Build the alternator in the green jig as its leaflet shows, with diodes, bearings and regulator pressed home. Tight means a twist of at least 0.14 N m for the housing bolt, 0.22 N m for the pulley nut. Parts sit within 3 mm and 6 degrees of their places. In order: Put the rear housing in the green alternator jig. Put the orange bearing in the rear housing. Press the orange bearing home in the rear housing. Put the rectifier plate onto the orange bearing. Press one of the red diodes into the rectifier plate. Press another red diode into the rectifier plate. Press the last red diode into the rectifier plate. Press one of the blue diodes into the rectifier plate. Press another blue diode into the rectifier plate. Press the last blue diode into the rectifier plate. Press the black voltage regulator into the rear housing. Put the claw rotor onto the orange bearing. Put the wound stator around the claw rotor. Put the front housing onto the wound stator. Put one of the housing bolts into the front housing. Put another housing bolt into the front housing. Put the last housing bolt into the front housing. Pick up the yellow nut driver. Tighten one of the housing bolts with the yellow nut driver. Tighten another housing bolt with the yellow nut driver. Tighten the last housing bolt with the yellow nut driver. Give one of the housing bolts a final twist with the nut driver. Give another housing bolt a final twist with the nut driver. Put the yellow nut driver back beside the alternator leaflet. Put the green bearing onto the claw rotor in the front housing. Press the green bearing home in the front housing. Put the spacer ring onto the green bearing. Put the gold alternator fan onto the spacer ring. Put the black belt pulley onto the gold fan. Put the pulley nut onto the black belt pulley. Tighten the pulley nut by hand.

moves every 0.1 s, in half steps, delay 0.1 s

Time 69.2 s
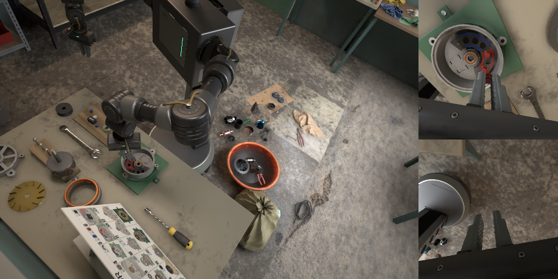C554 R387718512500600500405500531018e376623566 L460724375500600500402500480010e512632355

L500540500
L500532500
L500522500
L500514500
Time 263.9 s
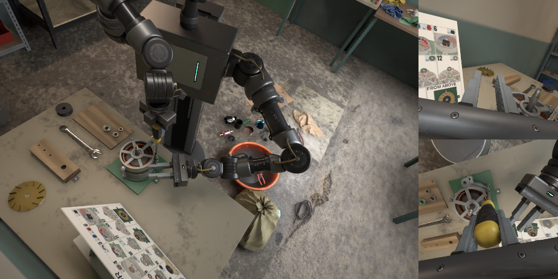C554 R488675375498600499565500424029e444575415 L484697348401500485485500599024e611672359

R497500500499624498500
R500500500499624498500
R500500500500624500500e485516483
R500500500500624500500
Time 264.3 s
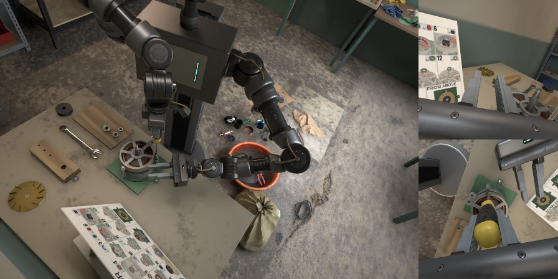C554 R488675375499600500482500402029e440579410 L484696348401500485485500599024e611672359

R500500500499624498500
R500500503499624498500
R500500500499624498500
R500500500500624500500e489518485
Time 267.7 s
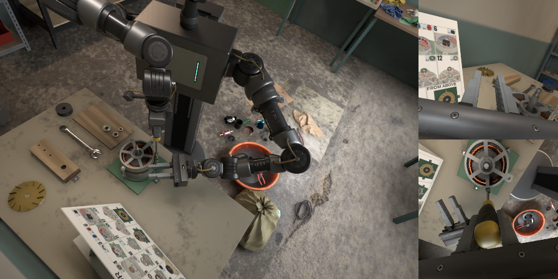C554 R488673375500600501460500592029e435585405 L484697348401500485485500599024e611672359

R500500500500376500500
R498498501500376500500
R498498501500376500500e515478521
R498498501500376500500
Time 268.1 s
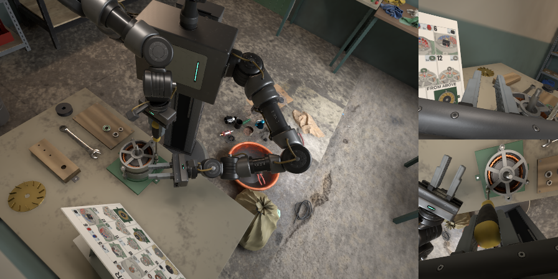C554 R488673375500600501407499537029e438581409 L484697348401500485485500599024e611672359

R498498501500378500500
R500498500500378500500e518482521
R500500500500378500500
R500500500500376500500
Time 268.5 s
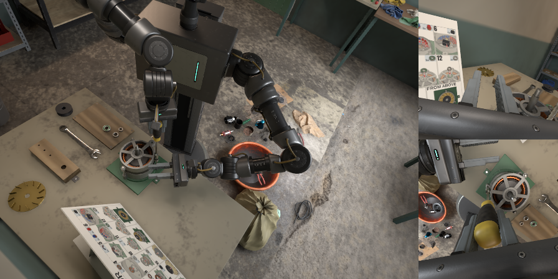C554 R488673375499600501412499452029e442577413 L484697348401500485485500599024e611672359

R499498498500378500500e521480522
R499498498500378500500
R500498500500376500500
R500500500500376500500e510492510
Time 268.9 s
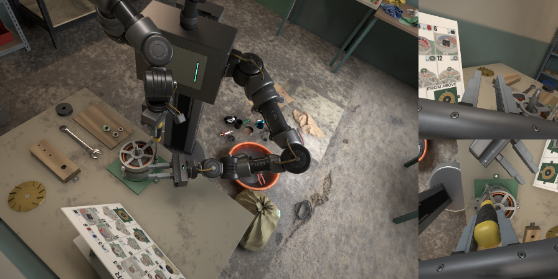C554 R488673375499600500481499402029e446573417 L484696348401500485485500599024e611672359

R500500500500376500500
R500500500503376500500e499500498
R500498500501376502500
R500498500500386500500e493502498
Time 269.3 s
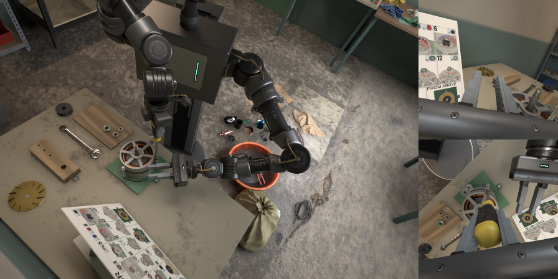C554 R488673375499600500565500424029e447573418 L484697348401500485485500599024e611672359

R500500500500426500500
R501504502
R500506500500494500500
R500506500
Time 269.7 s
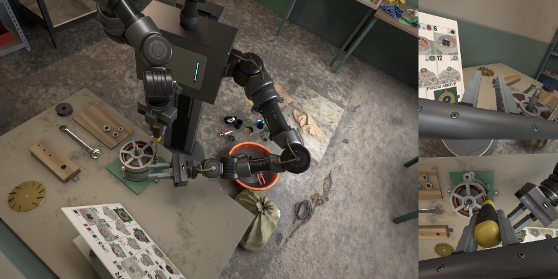C554 R488673374499600499591500459029e446573418 L484697348401500485485500599024e611672359

R498506501
R498508501
hold
hold
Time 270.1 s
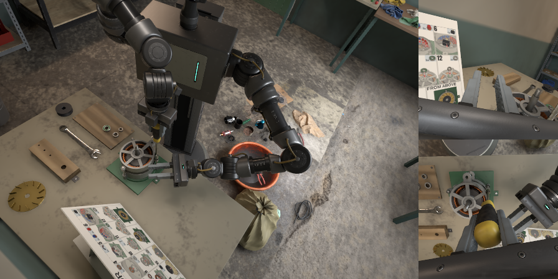C554 R488675374499600499591500459029e446574417 L484697348401500485485500599024e611672359

hold
R500498500500548500500
R498498501500598500500
R498500501500622500500
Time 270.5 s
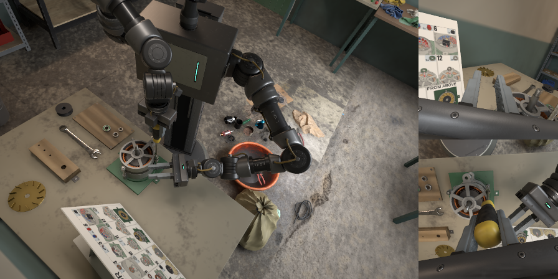C554 R488675374499600499580500440029e445575415 L484696348401500485485500599024e611672359

R497500500500624500500
R498500501500624500500
R498500501500624500500e485516483
R498500501500622500500
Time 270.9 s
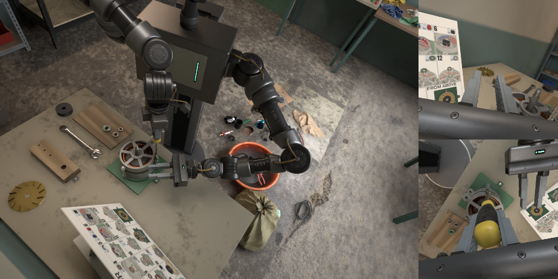C554 R488675375499600500504500400029e440579411 L484697348401500485485500599024e611672359

R500500500498624501500
R501500502498624501500
R500500500498624501500
R498500501500624500500e485518483
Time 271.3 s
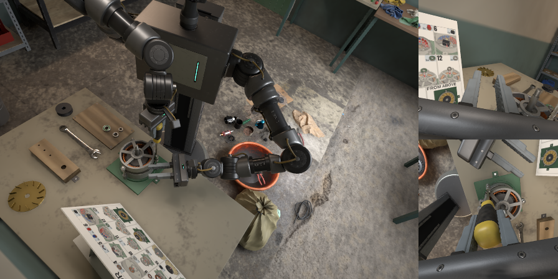C554 R488675375499600501418500442029e437583407 L484697348401500485485500599024e611672359

R498500501500624500500
R500500500498622501500
R500500500498622501500
R500500500500624500500e489520485
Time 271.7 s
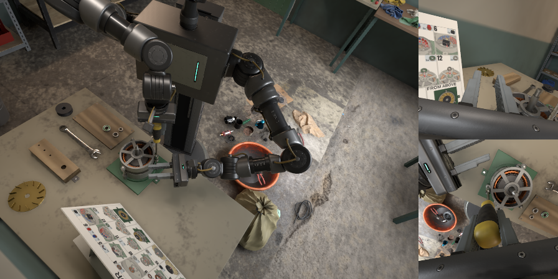C554 R488675375500600501401500516029e434588403 L484697348401500485485500599024e611672359

R500500500500624500500
R500500500500622500500
R500500500500624500500e495518486
R500500500500622500500e502500499
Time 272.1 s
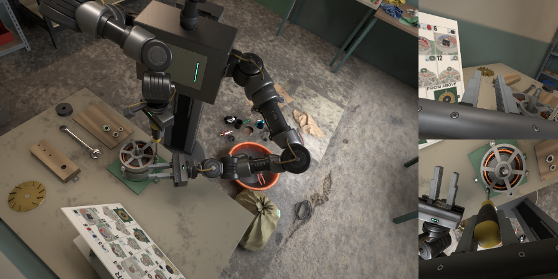C554 R488675375501600501450500586029e432592400 L484697348401500485485500599024e611672359

R500500500501622502500
R500500500501624502500e503500500
R500500500500624500500e505496504
R500500500500624500500
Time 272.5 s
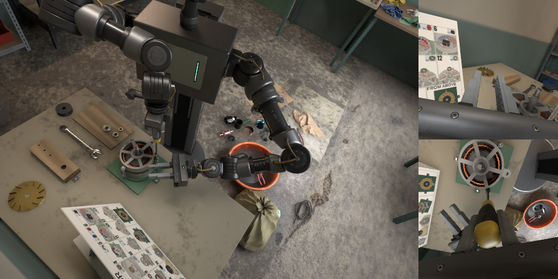C554 R488675375501600500535500594029e432591401 L484697348401500485485500599024e611672359

R500500500500616500500
R500500500500574500500
hold
hold
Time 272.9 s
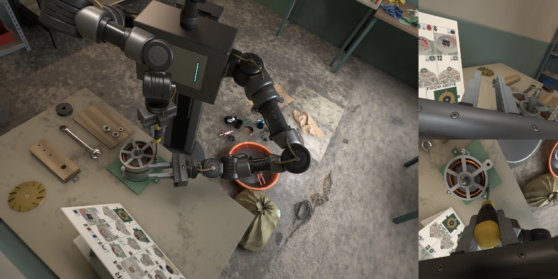C554 R489675374500600499585500552029e432594399 L484697348401500485485500599024e611672359

R498500501500500500500
hold
R500496500e503490508
R500492500e507482512
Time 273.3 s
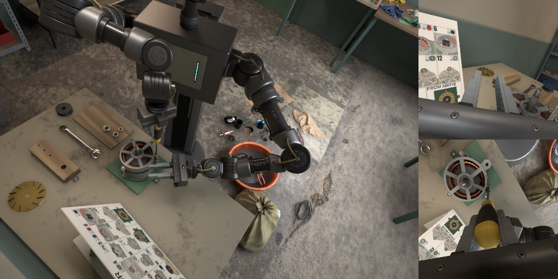C554 R488675375501600499585500552029e431593399 L484697348401500485485500599024e611672359

R501488502e508480514
R500488503e505480514
R500490503500474500500e505480514
R500496500500428500500e506480515
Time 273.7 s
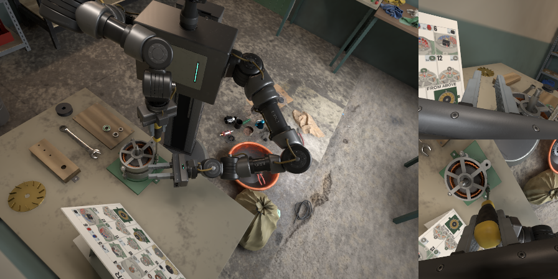C554 R488673375500600499584500554029e433589402 L484696348401500485485500599024e611672359

R499498498500392500500
R500500500500378500500
R501498502500376500500
R500498503500376500500
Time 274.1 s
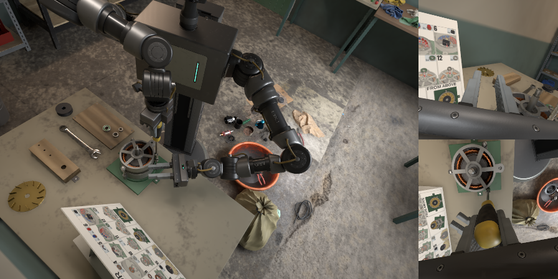C554 R488673375501600500525500597029e434586405 L484697348401500485485500599024e611672359

R498498501500376500500
R498500501500378500500
R500500500500376500500
R500498500500376500500e514478519
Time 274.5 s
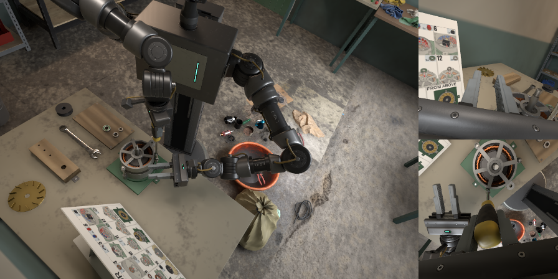C554 R488673375500600501441499581029e436583408 L484697348401500485485500599024e611672359

R498498501500378500500
R498498501499378498500
R498498501499376498500e518478521
R497498500500374500500
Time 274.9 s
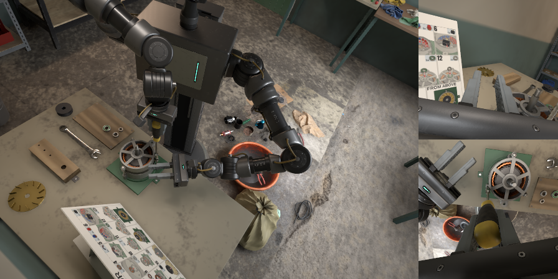C554 R488673375500600501400500506029e439578412 L484697348401500485485500599024e611672359

R500498500500376500500
R500500500500378500500
R499500498500378500500e524482522
R500500500500378500500
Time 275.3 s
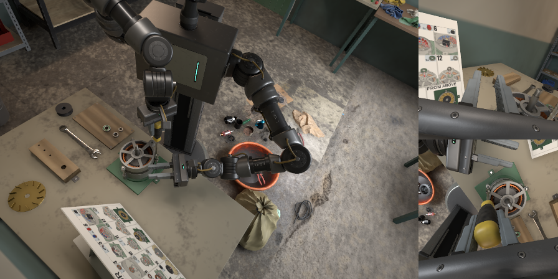C554 R488673375499600500441500419029e444575416 L484697348401500485485500599024e611672359

R500498500500376500500
R500498500500376500500e505496506
R500498500500376500500
R500500500500376500500e496502498
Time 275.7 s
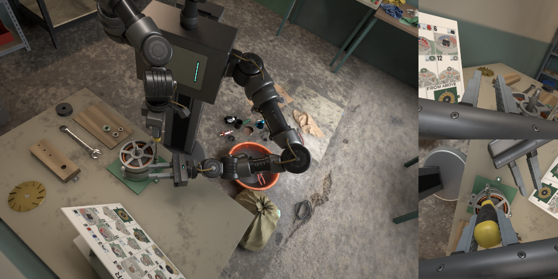C554 R488673375499600499526500403029e446573418 L484697348401500485485500599024e611672359

R500498500500376500500
R501498502503378500500e495502496
R500500500501402502500
R500502500500450500500
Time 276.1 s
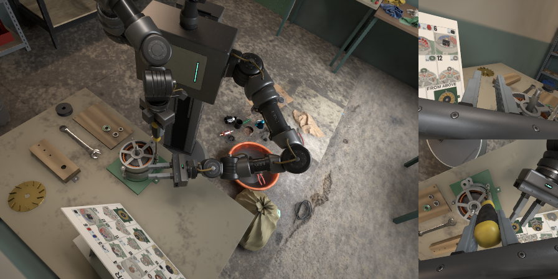C554 R488673375499600499588500453029e446573418 L484696348401500485485500599024e611672359

R500504500
R500506500500498500500
R500508500
R500508500
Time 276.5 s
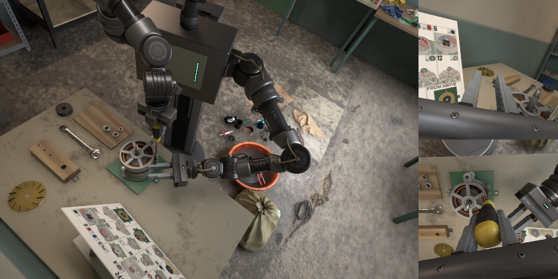C554 R488674374499600499591500459029e446573417 L484697348401500485485500599024e611672359

R501506502
hold
hold
hold
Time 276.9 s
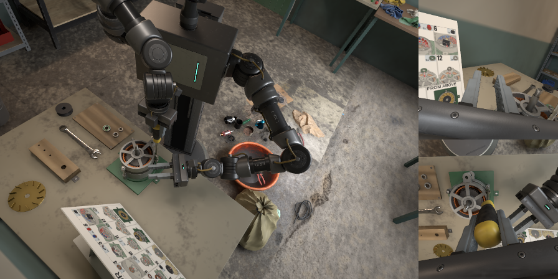C554 R488675374499600499591500459029e447574417 L484697348401500485485500599024e611672359

hold
R498500501500548500500
R498500501500598500500
R497500500500620500500
R497500500499622498500
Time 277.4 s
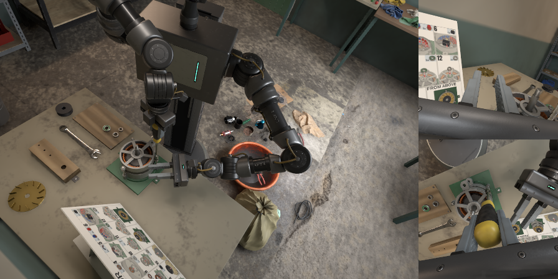C554 R488675375499600500556500417029e444576414 L484697348401500485485500599024e611672359

R498500501499624498500
R498500501500624500500
R500500500500624500500
R500500500500624500500e487516485
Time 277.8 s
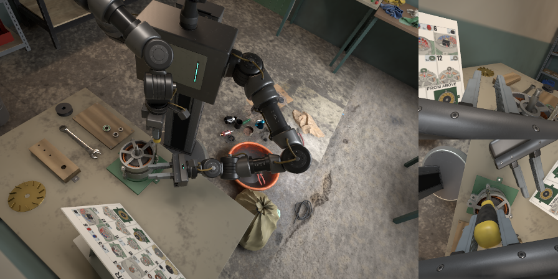C554 R488675375499600501461500408029e439580410 L484697348401500485485500599024e611672359

R500500500500624500500
R500500503498624501500
R500500503498624501500
R500500500500624500500
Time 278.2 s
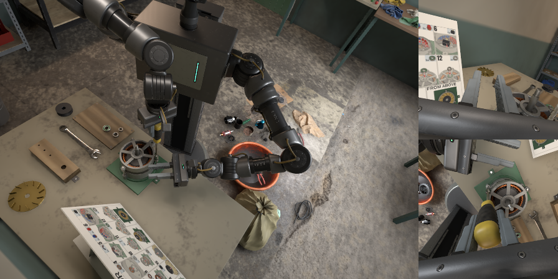C554 R488675375499600501408500462029e436584406 L484696348401500485485500599024e611672359

R499500498500624500500e488518484
R500500500500624500500
R500500500498624501500
R500500500498622501500
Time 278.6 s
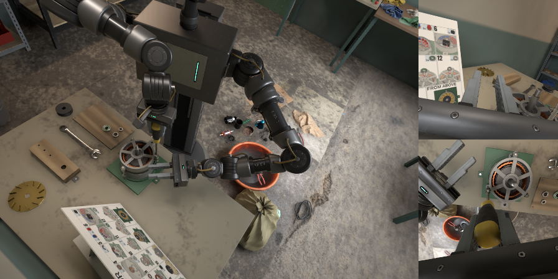C554 R488675375500600501412500547029e433589402 L484697348401500485485500599024e611672359

R500500500500624500500e493518488
R500500500500624500500
R500500500500624500500e500504497
R500500500500624500500e503500500
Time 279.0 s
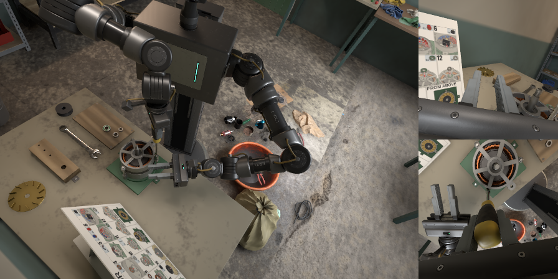C554 R488675375501600500492500600029e432592400 L484697348401500485485500599024e611672359

R500500500501622502500e503498500
R500500500501622502500e504496502
R500500500501624502500
R500500500500616500500
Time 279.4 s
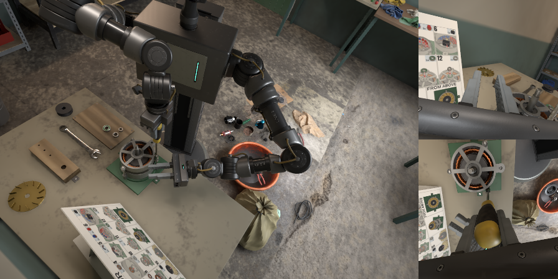C554 R489675375501600500564500577029e432592400 L484697348401500485485500599024e611672359

R498500501500574500500
R497500500500530500500
hold
hold
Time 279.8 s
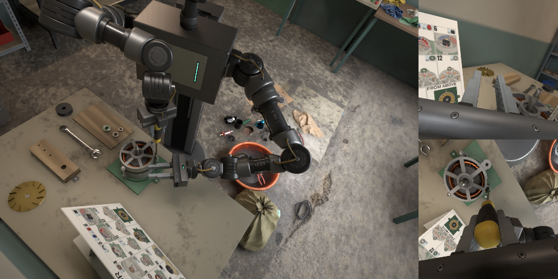C554 R488675374501600499585500552029e431594399 L484697348401500485485500599024e611672359

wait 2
R500494500
R500490500e504488509
R501488502e507482512
R501490502498492501500e505480514
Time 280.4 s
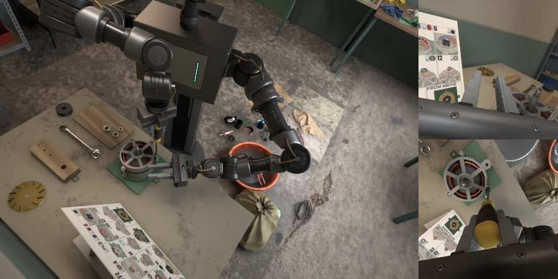C554 R488674374501600499585500552029e432592400 L484697348401500485485500599024e611672359

R498492501500450500500e505480514
R498496501502406499500e503480515
R498498501500382500500
R500498500500378500500
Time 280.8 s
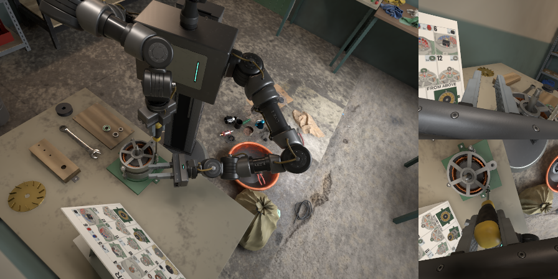C554 R488673375501600500554500584029e433588403 L484697348401500485485500599024e611672359

R501500502500378500500
R501498502500378500500e511478519
R498500501500376500500
R498498501500376500500
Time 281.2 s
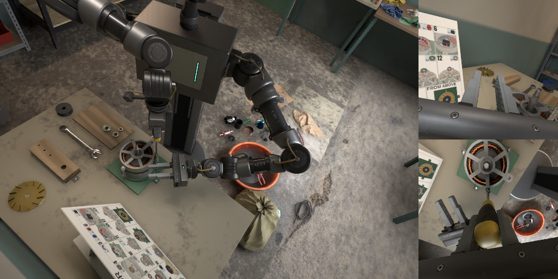C554 R488673375501600501471499596029e435584406 L484697348401500485485500599024e611672359

R498498501500376500500e514478519
R498498501500376500500
R500500500500376500500
R500500500500378500500e517480520
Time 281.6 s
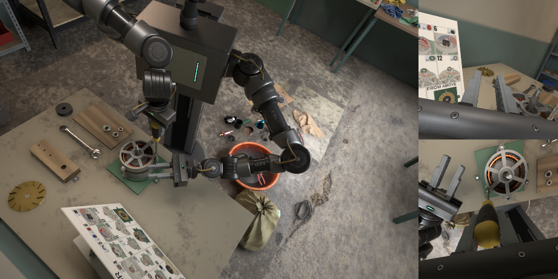C554 R488673375500600501407499537029e439580410 L484697348401500485485500599024e611672359

R497498500500378500500
R498498501500376500500
R500498500500376500500e521480522
R500498500500376500500
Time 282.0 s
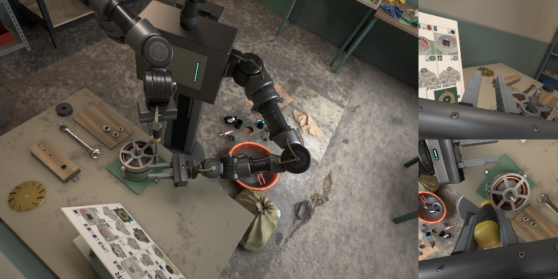C554 R488673375499600501419499442029e443576414 L484697348401500485485500599024e611672359

R500498500500378500500
R500500500502378499500e520484520
R499500498502378499500e513490515
R499498498500376500500e500498503
